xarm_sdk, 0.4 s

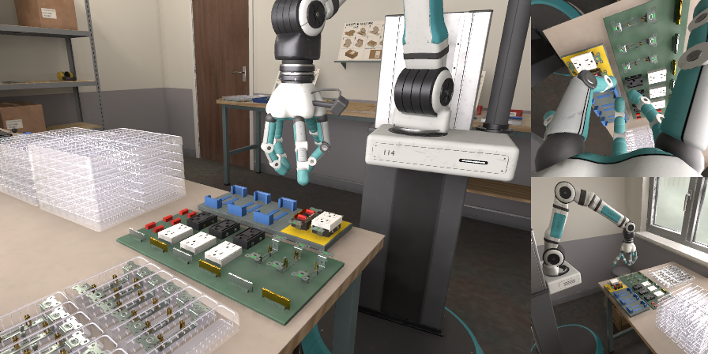R 489 -173 925, 0 0 -100, 19 -98 0, 27, tips 0 -21 146, 112 -37 129, 13 18 147, -13 18 147, -113 -37 129. Base. Camera 1071 61 1103, -85 -43 -30, -45 89 0
arm.set_servo_cartesian([488.9, -173.2, 925.0, -179.9, 0.2, 10.8])
arm.set_gripper_position(146)
arm.move_thumb(0.0, -21.3, 146.3)
arm.move_index(112.4, -36.5, 129.2)
arm.move_middle(12.6, 17.9, 146.7)
arm.move_ring(-12.6, 17.6, 146.9)
arm.move_little(-113.2, -36.8, 128.8)
base.move(0.0, 0.0, 0.0)

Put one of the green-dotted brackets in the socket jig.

arm.set_servo_cartesian([538.5, -114.8, 895.7, -179.9, 0.0, 9.1])
arm.move_thumb(0.0, -21.4, 146.3)
arm.move_index(113.3, -36.9, 129.5)
arm.move_middle(12.2, 17.9, 146.2)
arm.move_ring(-13.0, 17.1, 146.1)
arm.move_little(-113.1, -36.4, 129.0)
base.move(0.1, 0.0, 0.0)
